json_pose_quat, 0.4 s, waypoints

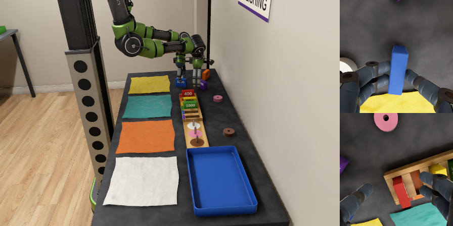R 452 12 115, -1 0 -100, -25 -97 0, 69, tips 0 -44 146, 12 42 147, -12 42 147. L 373 207 52, 0 0 -100, -30 -95 0, 17, tips 0 19 145, 12 -15 146, -12 -16 146. Base. Camera 274 -1376 737, 1 86 -50, 100 -4 -5
{"right": {"position": [0.452, 0.012, 0.115], "rotation": [0.001, 0.992, -0.125, -0.003], "gripper": 0.069, "thumb": [0.000, -0.044, 0.146], "index": [0.012, 0.042, 0.147], "middle": [-0.012, 0.042, 0.147]}, "left": {"position": [0.373, 0.207, 0.052], "rotation": [0.001, 0.989, -0.151, 0.002], "gripper": 0.017, "thumb": [0.000, 0.019, 0.145], "index": [0.012, -0.015, 0.146], "middle": [-0.012, -0.016, 0.146]}, "base": [0.000, 0.000, 0.000]}

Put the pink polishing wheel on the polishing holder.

{"right": {"position": [0.551, -0.003, 0.092], "rotation": [0.000, 0.936, -0.353, 0.000], "gripper": 0.074, "thumb": [0.000, -0.046, 0.145], "index": [0.012, 0.045, 0.147], "middle": [-0.012, 0.045, 0.147]}, "left": {"gripper": 0.002, "thumb": [0.000, 0.008, 0.141], "index": [0.012, -0.005, 0.143], "middle": [-0.012, -0.006, 0.142]}}
